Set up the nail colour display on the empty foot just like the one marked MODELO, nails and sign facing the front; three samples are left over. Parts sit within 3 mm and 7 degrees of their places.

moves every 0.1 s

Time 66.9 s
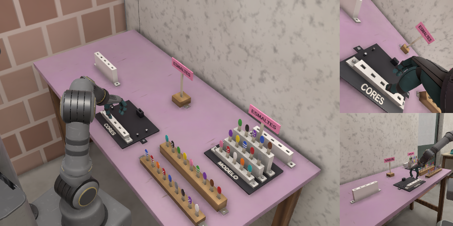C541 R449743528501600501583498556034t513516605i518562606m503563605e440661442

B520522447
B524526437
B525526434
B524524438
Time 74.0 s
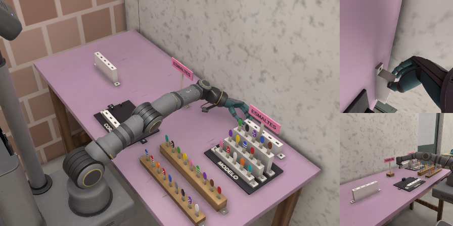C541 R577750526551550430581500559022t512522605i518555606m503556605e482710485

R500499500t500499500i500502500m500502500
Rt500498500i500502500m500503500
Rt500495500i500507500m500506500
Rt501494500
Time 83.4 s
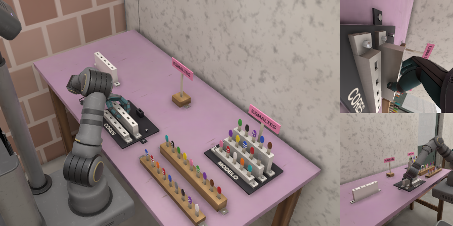C541 R454750535552561440577496563026t512521605i517559605m503559606e444678488

R500499499i500505500
R500494499i500503500
R500488499t501498500
R501476500e502492491
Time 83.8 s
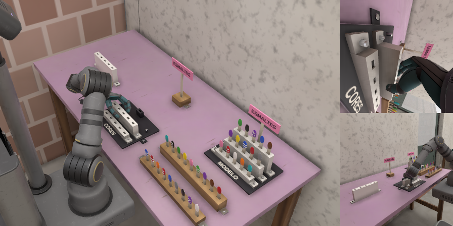C541 R453748535552561440577496563035t512516605i517563605m503563606e444677487

R501468500
R501468500
R501474499
hold
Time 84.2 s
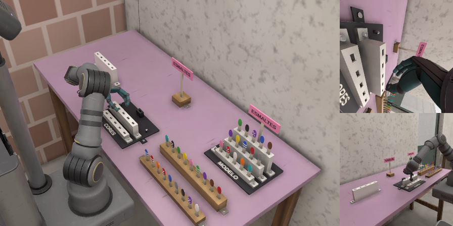C541 R453738535552561440577496564035t513516605i517563605m503563606e444674483

R501492499
hold
hold
hold
hold
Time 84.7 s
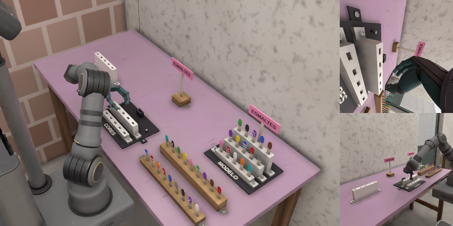C541 R453737535552561440577496563035t513516605i517563605m503563606e443673483

B498506500
Rm500499500 B494517500
B488530499
B483541499
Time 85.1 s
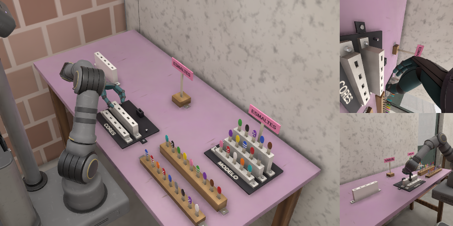C541 R447737540552561440577496563035t513516605i517563605m503563606e438673486

B480550499
R500500500 B477558500
B475563500
B474565500
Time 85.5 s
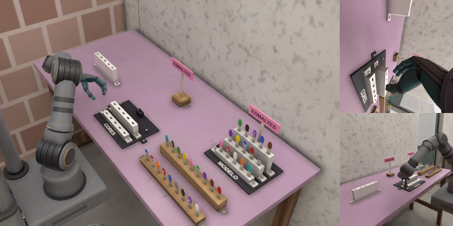C541 R425737553552561440577496563035t513516605i517563605m503562606e418673499

B475564499
B476561499
B478555499
B481546500
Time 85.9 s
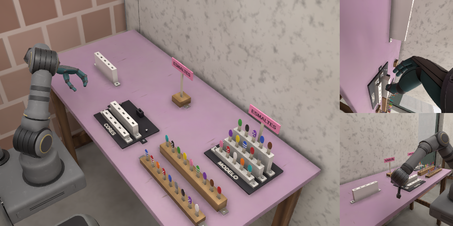C541 R406737565552561440577496563035t513516605i517563605m503562606e396673513

B486536500
B491524500
B496511500
hold
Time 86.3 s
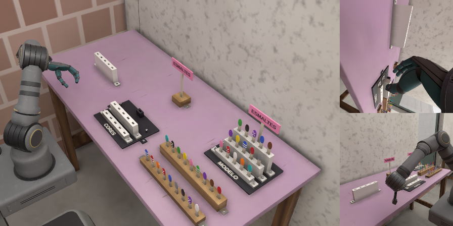C541 R397737572552561440577496563035t513516605i517563605m503562606e387673519

hold
hold
hold
R505497506
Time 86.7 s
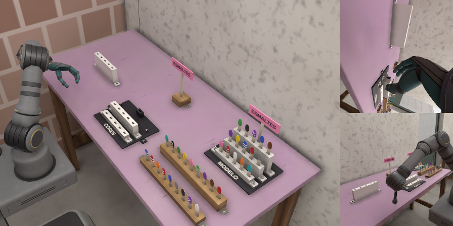C541 R397737571552561440577496563035t513516605i517563605m503562606e387673519

R511494513501500501500
R519492524505501504500
R525492533510501508500
R527493537515501512500
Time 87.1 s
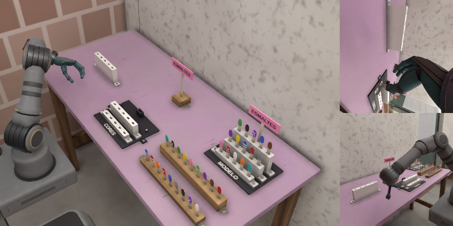C541 R402735579548567443578496562035t513516605i517563605m503562606e388674520

R526494537518501514500
R525495534519500515500
R523496533519500516500
R522497532519500516500
